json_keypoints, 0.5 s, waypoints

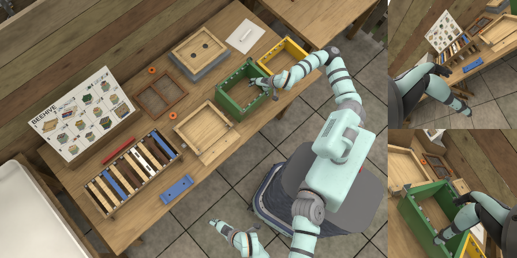R 510 -190 212, 0 0 -100, 100 0 0, 81, tips 13 -10 103, 18 89 104, 3 90 105. L 319 473 333, 1 -1 -100, -100 -1 -1, 81, tips 13 10 103, 18 -89 104, 3 -89 105. Base. Camera 355 601 1740, 19 -28 -94, -84 -55 -1
{"right": {"points": [510.6, -190.1, 332.4, 459.9, -189.8, 212.6, 560.5, -190.0, 212.2], "thumb": [12.6, -10.3, 103.3], "index": [17.8, 89.0, 104.3], "middle": [3.4, 89.6, 105.3]}, "left": {"points": [317.5, 474.3, 452.6, 268.3, 472.9, 332.2, 368.8, 474.0, 333.1], "thumb": [12.7, 10.3, 103.3], "index": [17.8, -89.0, 104.3], "middle": [3.4, -89.5, 105.3]}, "base": [0.0, 0.0, 0.000]}

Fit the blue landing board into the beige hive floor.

{"right": {"points": [510.7, -189.9, 332.2, 459.9, -189.7, 212.4, 560.5, -189.9, 212.0]}, "left": {"points": [369.1, 569.4, 356.0, 332.7, 549.7, 232.6, 432.2, 560.3, 242.6]}, "base": [0.0, 0.3, 0.000]}
